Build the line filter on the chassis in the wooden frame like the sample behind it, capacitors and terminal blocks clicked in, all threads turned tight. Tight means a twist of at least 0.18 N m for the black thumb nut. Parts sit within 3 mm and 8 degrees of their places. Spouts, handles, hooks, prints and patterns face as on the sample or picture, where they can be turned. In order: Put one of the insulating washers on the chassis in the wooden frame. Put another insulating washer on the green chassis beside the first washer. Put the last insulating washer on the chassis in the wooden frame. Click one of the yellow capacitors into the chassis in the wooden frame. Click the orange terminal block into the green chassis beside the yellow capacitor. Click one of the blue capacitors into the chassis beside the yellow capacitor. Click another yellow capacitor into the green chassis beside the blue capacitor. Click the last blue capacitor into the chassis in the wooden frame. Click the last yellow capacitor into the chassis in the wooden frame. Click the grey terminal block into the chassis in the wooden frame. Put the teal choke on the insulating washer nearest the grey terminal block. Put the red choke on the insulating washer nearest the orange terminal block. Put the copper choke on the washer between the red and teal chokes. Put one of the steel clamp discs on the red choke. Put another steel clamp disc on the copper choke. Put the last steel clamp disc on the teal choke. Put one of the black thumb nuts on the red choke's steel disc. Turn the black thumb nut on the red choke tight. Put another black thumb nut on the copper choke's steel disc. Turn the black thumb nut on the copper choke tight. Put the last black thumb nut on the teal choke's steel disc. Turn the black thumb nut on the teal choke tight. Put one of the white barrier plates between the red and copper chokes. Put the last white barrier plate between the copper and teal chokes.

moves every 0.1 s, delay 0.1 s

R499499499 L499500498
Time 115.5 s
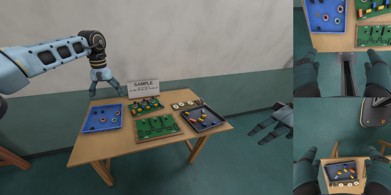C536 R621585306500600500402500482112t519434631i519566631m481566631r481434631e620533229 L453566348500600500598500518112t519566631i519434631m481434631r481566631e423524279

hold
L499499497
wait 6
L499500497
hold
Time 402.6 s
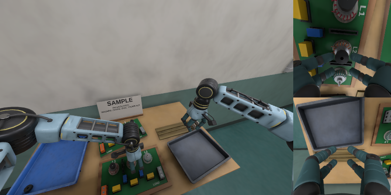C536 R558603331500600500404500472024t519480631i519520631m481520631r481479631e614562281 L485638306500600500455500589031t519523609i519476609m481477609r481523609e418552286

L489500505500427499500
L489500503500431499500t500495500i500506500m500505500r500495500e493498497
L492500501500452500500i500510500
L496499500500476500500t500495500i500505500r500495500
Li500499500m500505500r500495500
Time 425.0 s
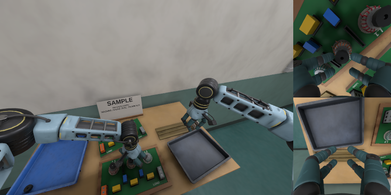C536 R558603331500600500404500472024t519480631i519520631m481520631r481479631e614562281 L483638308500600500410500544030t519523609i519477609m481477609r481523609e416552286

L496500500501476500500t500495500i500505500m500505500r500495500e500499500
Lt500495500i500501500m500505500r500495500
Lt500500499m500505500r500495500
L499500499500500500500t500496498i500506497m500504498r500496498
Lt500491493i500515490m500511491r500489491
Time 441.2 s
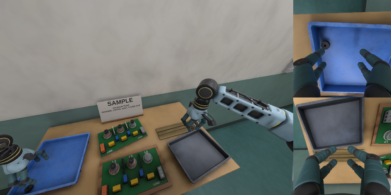C536 R558604331500600500404500472024t519480631i519520631m481520631r481479631e615563281 L373634294500600500475500597080t519549631i519452631m481452631r481548631e373559220

hold
hold
hold
L499504498
L499509497
L499513497
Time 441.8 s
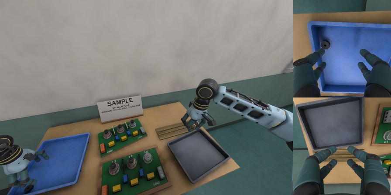C536 R558604331500600500404500472024t519480631i519520631m481520631r481479631e615563281 L373634293500600500475500597080t519549631i519452631m481452631r481548631e373559220

L499514497
L499512498
L500510499
L501507499
L501504500
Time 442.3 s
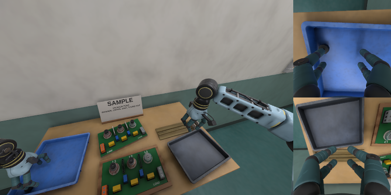C536 R558604331500600500404500472024t519480631i519520631m481520631r481479631e615563281 L373640293500600500475501597080t519549631i519452631m481452631r481548631e373559221

L502502501
L504501503
L507501506
L509501509
L509501508501500500500
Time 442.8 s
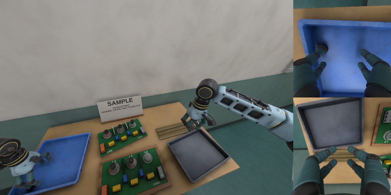C536 R558604331500600500404500472024t519480631i519520631m481520631r481479631e615563281 L374641294500600499475501597082t519549631i519450631m481452631r481548631e373559223

L507500506
L504499503i500503500
L502497501
L501493500i500503500
L500487499i500501500
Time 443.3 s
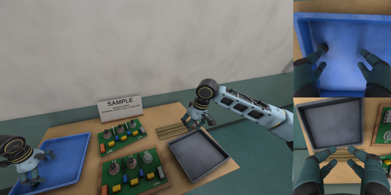C536 R558604331500600500404500472024t519480631i519520631m481520631r481479631e615563281 L376640297500600500475500597080t519549631i519452631m481452631r481548631e373558225

L500483499
L501482499i500499500
L501487500
hold
L500498499
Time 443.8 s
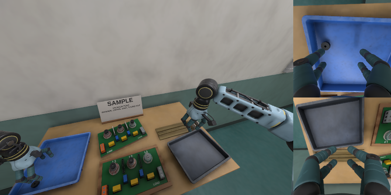C536 R558604331500600500404500472024t519480631i519520631m481520631r481479631e615563281 L376634297500600500475500597080t519549631i519452631m481452631r481548631e373558223

hold
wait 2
L500499498500495500500t500495499i500506497m500506498r500494498
L500499497500489500500t500489489i500514486m500513487r500487487
L500500495500478500500t500486486i500517483m500515485r500485485
L499500492500467500500t500485484i500514485m500515484r500485484
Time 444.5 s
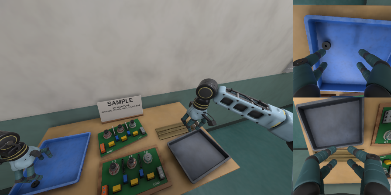C536 R558604331500600500404500472024t519480631i519520631m481520631r481479631e615563281 L376634296500600500470500595069t519543629i519458628m481457628r481543628e373558222

L498500490500456500500t500488488i500510489m500511488r500489488
L497499488500449500500i500505495m500506494r500494494
L498499487500445500500t500499500i500504498m500503499r500497499
L498500487500444500500t500499498i500502498m500502498r500498498
L498503488500448500500t500498498i500502498
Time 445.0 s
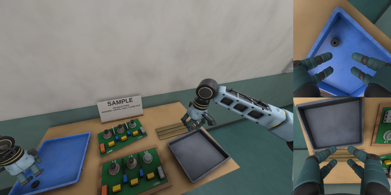C536 R558604331500600500404500472024t519480631i519520631m481520631r481479631e615563281 L375634292500600500418500557037t519526612i519474612m481473612r481527612e373559218

L498507490500455500500t500498497m500501497
L499510492500466500500t500500499m500500499
L499510495500477500500t500498499i500504498m500504498r500496498
L500507497500488500500t500499500i500500499m500501499r500499499
L500503498t500497499i500503499m500503499r500497499
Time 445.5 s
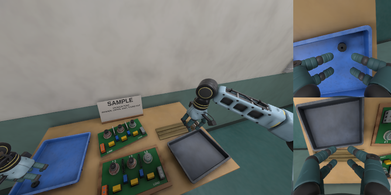C536 R558604331500600500404500472024t519480631i519520631m481520631r481479631e615563281 L374637289500600500400500498033t519525609i519476609m481475610r481525610e373560215

Lt500501500i500498500m500499500r500501500
Lt500501500
hold
L500501500
L500508500
L500515500500501500500
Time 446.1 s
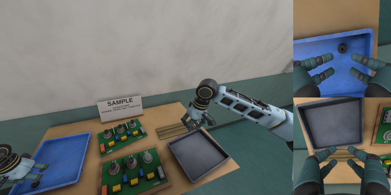C536 R558604331500600500404500472024t519480631i519520631m481520631r481479631e615563281 L374638288500600500400500493033t519524609i519476609m481476609r481524609e373560215

L501520500
L501520500
L500517499
L501513499
L501508499
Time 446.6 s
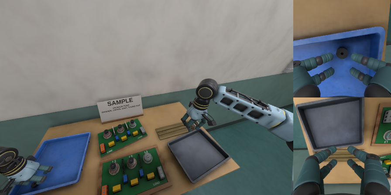C536 R558604331500600500404500472024t519480631i519520631m481520631r481479631e615563281 L374646288500600500400500494033t519524609i519475609m481476609r481524609e373560218

L501505499
L500503499
hold
hold
Lt500494500i500506500m500506500r500494500
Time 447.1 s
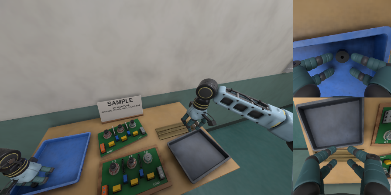C536 R558604331500600500404500472024t519480631i519520631m481520631r481479631e615563281 L374649289500600500400500494033t519524609i519475609m481476609r481524609e373561219

Lt500498500i500502500m500502500r500499500
Lt500497499i500505498m500505498r500496498
Lt500495500i500505500m500505500r500495500
Lt500495500
Lt500498501i500501501m500504501r500496501
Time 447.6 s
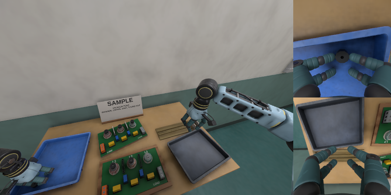C536 R558604331500600500404500472024t519480631i519520631m481520631r481479631e615563281 L374649289500600500400500494024t519520609i519480608m481481608r481520608e373561219

Lm500501500r500499500
Lt500497498i500504498m500502498r500497498
Lt500495496i500508495m500505496r500495496
Lt500494496i500509494m500507495r500493495
Li500509495m500505497
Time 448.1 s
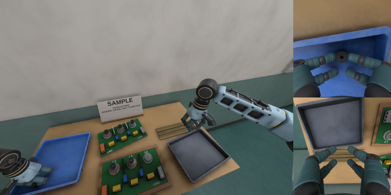C536 R558604331500600500404500472024t519480631i519520631m481520631r481479631e615563281 L374649289500600500400500494020t519517609i519481609m481486607r481514607e373561219

Lt500494497r500497498
Lr500499500
hold
hold
L501495499
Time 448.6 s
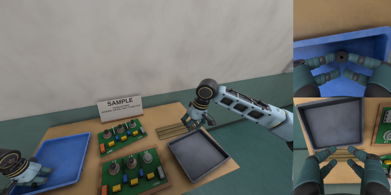C536 R558604331500600500404500472024t519480631i519520631m481520631r481479631e615563281 L374649289500600500400500494020t519517608i519481609m481490604r481510605e373561219

L502489499
L506479501500501500500
L514470502
L529465506500502500500
L543464508500502500500
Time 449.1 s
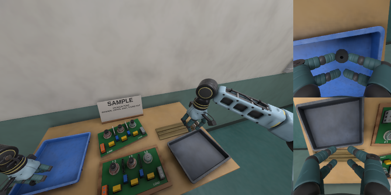C536 R558604331500600500404500472024t519480631i519520631m481520631r481479631e615563281 L377641289500600500400500495020t519517608i519481609m481490604r481510605e373560217

L554471510500502500500
L560480512500503499500
L564489513500503499500
L565496513499503499500e501495542
L566499512500503499500e504495547
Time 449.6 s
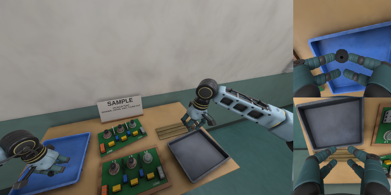C536 R558604331500600500404500472024t519480631i519520631m481520631r481479631e615563281 L402631294499600500400499499020t519517608i519481609m481490604r481510605e373559224

L566500512500503499500e508495549
L566500512500503499500e513496553
L565499513500503499500e518496556
L565500513500503499500
L566500512500503499500
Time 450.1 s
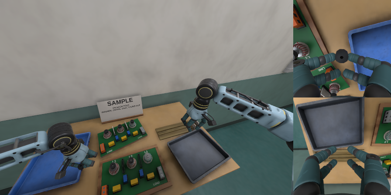C536 R558604331500600500404500472024t519480631i519520631m481520631r481479631e615562281 L430631300499600500400499503020t519517608i519481609m481490604r481510605e377556246

L566500512500503499500
L566500512501503499500
L566500512501503499500
L566500513501503499500t500495498i500510494e547502546
L566500513500503499500e550503541
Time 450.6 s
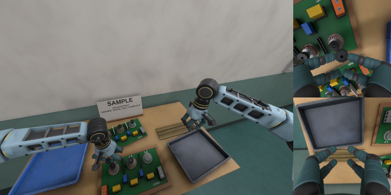C536 R558604331500600500404500472024t519480631i519520631m481520631r481479631e615562281 L459631306499600500400499508020t519517608i519481609m481490604r481510605e391557269

L566500512500503499500e552502537
L565500512500503499500
L564500512501503499500
L561503512501503499500
L556506511501503499500
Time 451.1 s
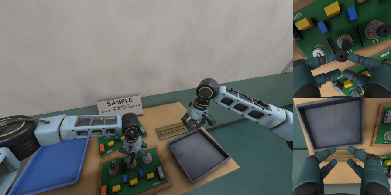C536 R558604331500600500404500472024t519480631i519520631m481520631r481479631e614562281 L487631311499600499401499512020t519517609i519482608m481490604r481510605e415558285

L543508508
L529508505
L515506502501501498500
hold
hold
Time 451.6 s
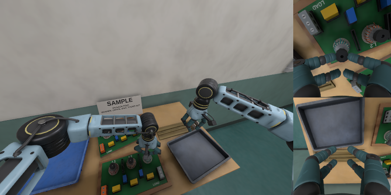C536 R558604331500600500404500472024t519480631i519520631m481520631r481479631e614562281 L502634314500600500401500515020t519517609i519482608m481490604r481510605e431562290

hold
hold
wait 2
L498499499
hold
L498500499
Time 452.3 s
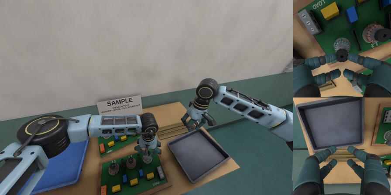C536 R558604331500600500404500472024t519480631i519520631m481520631r481479631e614562281 L502634314500600500401500515020t519517609i519482608m481490604r481510605e431562290

hold
hold
hold
L498500498500492500500
L498502498500486500500
L498504498500487500500
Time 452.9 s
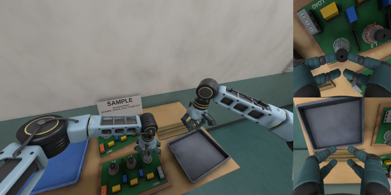C536 R558604331500600500404500472024t519480631i519520631m481520631r481479631e614562281 L502634314500600500401500513020t519517609i519482608m481490604r481510605e431562290

L498505499
L499505499
L499504499
hold
hold
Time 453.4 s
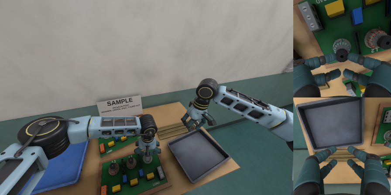C536 R558604331500600500404500472024t519480631i519520631m481520631r481479631e614562281 L501636314500600500400500501020t519517609i519482608m481490604r481510605e431563290

L499500499
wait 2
L503500498500525500500
L507500497500550500500
L509500495500567500500
L509500493500571500500
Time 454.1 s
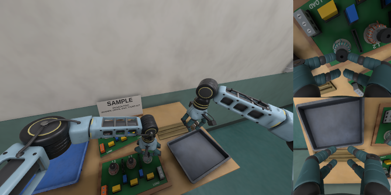C536 R558604331500600500404500472024t519480631i519520631m481520631r481479631e614562281 L503636314500600500404500527019t519517609i519482609m481490604r481510605e432563290

L507500491501573500500
L506500489501573499500
L503500488500573499500
L501500487500573500500
L498500487500573500500
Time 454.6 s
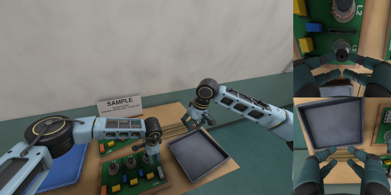C536 R558604331500600500404500472024t519480631i519520631m481520631r481479631e614562281 L506637311500600500481500598019t519517609i519482609m481490604r481510605e435563290

L495500488500573500500
L493500489500572500500
L491500491500572500500
L489500493500573500500
L488500495500573500500
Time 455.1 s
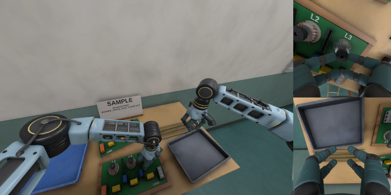C536 R558604331500600500404500472024t519480631i519520631m481520631r481479631e614562281 L505637306500600501579500561019t519517609i519482609m481490604r481510605e432561290

L487500498500573500500
L488500500499573500500
L488500503499573500500e493494499
L489500505500572500500
L491500507500572500500
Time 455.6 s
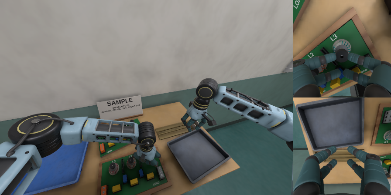C536 R558604331500600500404500472024t519480631i519520631m481520631r481479631e614562281 L500637305500600500589500455019t519517609i519482609m481490604r481510605e428560289

L493500509500573500500
L495500510500573500500
L497500511500573500500
L500500511500573500500
L503500510501573500500
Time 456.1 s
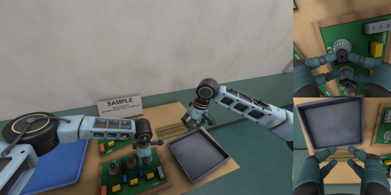C536 R558603331500600500404500472024t519480631i519520631m481520631r481479631e614562281 L497637310500600500499500400019t519517609i519482609m481490604r481510605e427559289

L505500509501573500500t500494497m500501500r500499500
L507500507501569500500t500495498i500508496
L505500504500548500500t500499499i500503499
L502500501500524500500t500501500i500499500m500498500r500502500
L500500500t500503500i500497500m500496500r500504500
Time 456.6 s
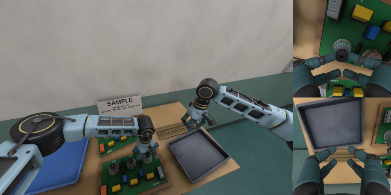C536 R558603331500600500404500472024t519480631i519520631m481520631r481479631e614562281 L499636314500600500414500449020t519517609i519481609m481491604r481509605e430559289

Lt500505500i500495500m500494501r500506501
Lt500506500i500494500m500490502r500510502
Lt500503500i500496500m500491503r500509503
Li500500499m500493503r500508503
Li500502500m500496503
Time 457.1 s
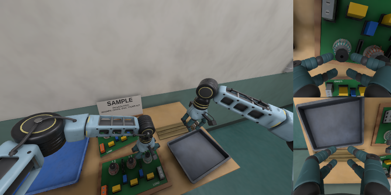C536 R558603331500600500404500472024t519480631i519520631m481520631r481479631e614562281 L499637314500600500411500455032t519524609i519475609m481482606r481518606e430560290

Lm500497502
hold
Lr500501501
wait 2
L497501496500476500500
L494503493500451500500
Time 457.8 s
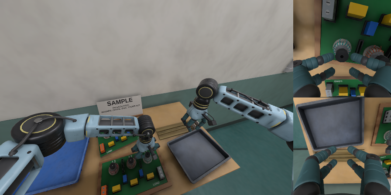C536 R558603331500600500404500472024t519480631i519520631m481520631r481479631e614562281 L499637314500600500411500454030t519524609i519477609m481477609r481523609e430559290

L493503490500433500500e494498499
L494501489500428500500
L496500488500427500500
L498500487500427500500
L500500487500427500500
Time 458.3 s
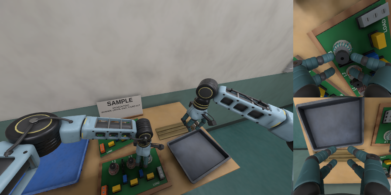C536 R558604331500600500404500472024t519480631i519520631m481520631r481479631e614562281 L497638310500600500492500400030t519524609i519477609m481477609r481523609e427559289

L503499488500427500500
L506499489500427500500
L508500491500427500500
L509500493500427500500
L510499495500427500500
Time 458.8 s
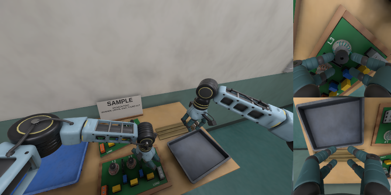C536 R558604331500600500404500472024t519480631i519520631m481520631r481479631e614562281 L499638305500600500586500449030t519524609i519477609m481477609r481523609e428560289

L511499498500427500500
L511500500500427500500
L510500503501427500500e510503501
L509499505501427500500e510502501
L507499508501427500500e510503501
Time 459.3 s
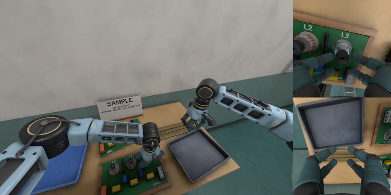C536 R558604331500600500404500472024t519480631i519520631m481520631r481479631e614563281 L504638306500600500583500556030t519524609i519477609m481477609r481523609e432563290

L505500509500427500500e509502501
L503500510500427500500e505504500
L500499510500427500500e503504500
L498499510500428500500e502503500
L496499509501428500500e500502500
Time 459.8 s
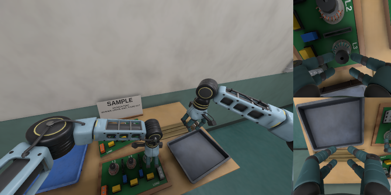C536 R558604331500600500404500472024t519480631i519520631m481520631r481479631e614562281 L506638310500600500486500599030t519524609i519477609m481477609r481523609e435563290

L493499508501427500500
L491500507501427500500
L489500505500427499500
L489500503500431499500t500495500i500505500m500505500r500495500
L492499501500452500500
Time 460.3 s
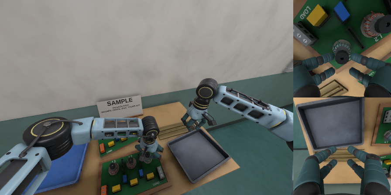C536 R558603331500600500404500472024t519480631i519520631m481520631r481479631e614562281 L503638314500600500405500531030t519523609i519477609m481477609r481523609e433564290

L496499500500476500500t500495500i500505500m500505500r500495500
Lt500495500i500500499m500505500r500495500
Lt500500499i500499500m500505500r500495500
L499500499500500500500t500498498i500504498m500502498r500498498
Lt500496497i500509496m500504497r500496497
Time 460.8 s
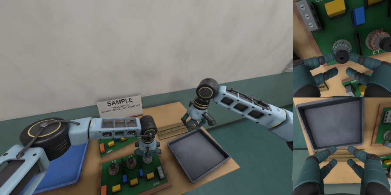C536 R558603331500600500404500472024t519480631i519520631m481520631r481479631e614562281 L502638314500600500400500500023t519519609i519480609m481485609r481515609e431565289

Lt500494496i500511494m500506495r500494495
hold
Lt500493496i500510494r500495497
L500499499500504500500m500502499r500498499
L503499498500525500500t500493497m500501500
